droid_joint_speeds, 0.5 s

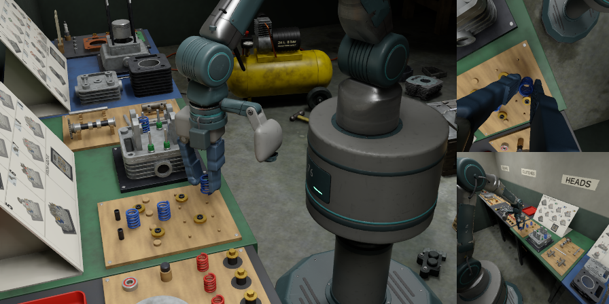R joints -26 23 110 0 47 -22, 482 219 52, 0 0 -100, -74 67 0, 23. Torso joints 53. Base. Camera 668 1071 635, -22 -83 -51, -96 27 -4

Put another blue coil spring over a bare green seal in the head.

[0.35, -0.16, -0.13, 0.01, 0.29, -0.01, 0.81, 0.000, 0.000, 0.000, 0.000]
